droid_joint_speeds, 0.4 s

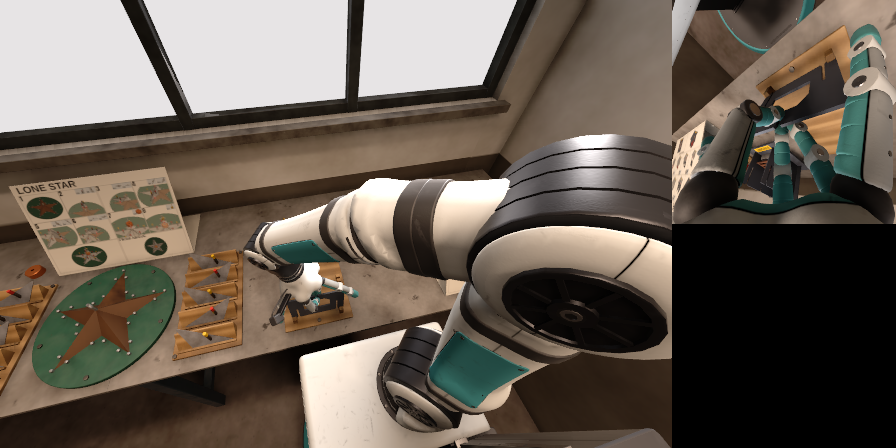R joints -43 -4 138 -14 58 52, 303 156 135, 0 -28 -96, 100 -1 0, 0, tips 0 -12 145, 99 -32 140, 5 2 149, -5 2 149, -100 -32 140. Torso joints 627. Base. Camera 16 170 750, 63 -15 -76, -23 -97 0

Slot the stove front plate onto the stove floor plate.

[0.00, -0.13, -0.08, 0.03, 0.21, -0.06, 0.88, 0.000, 0.000, 0.000, -0.010, 0.002, 0.006, 0.000, 0.000, 0.000, 0.000, 0.000, 0.000, 0.013, 0.004, 0.009, 0.000, 0.000, 0.000, 0.000]
